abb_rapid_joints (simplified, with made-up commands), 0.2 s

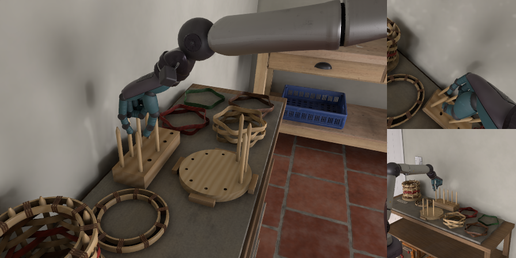R joints -22 34 -19 68 16 39 -8, 711 133 170, 6 1 -100, 99 16 6, 7, tips 20 28 125, 21 66 126, 6 35 74, -9 33 67, -20 34 60. Torso joints 580. Base. Camera 390 637 525, 31 -80 -52, -93 -36 1
MoveAbsJ [-21.6,34.2,-18.8,68.0,16.1,38.9,-8.0], v10, fine, tool0;
g_MoveTo 7.2;
Set_thumb [20.3,28.1,124.7];
Set_index [21.2,65.8,126.0];
Set_middle [5.6,34.9,74.2];
Set_ring [-9.3,32.7,67.3];
Set_little [-19.9,34.1,60.5];
Set_torso [580.5];
Set_base [0.0,0.0,0.0];

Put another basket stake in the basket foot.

MoveAbsJ [-21.5,34.8,-18.1,70.3,16.5,35.6,-8.5], v100, fine, tool0;
g_MoveTo 7.6;
Set_thumb [20.2,28.8,124.7];
Set_index [21.4,66.2,126.2];
Set_middle [5.6,34.9,74.1];
Set_ring [-9.5,32.7,67.4];
Set_little [-19.3,34.2,60.3];
Set_base [0.1,0.0,0.0];
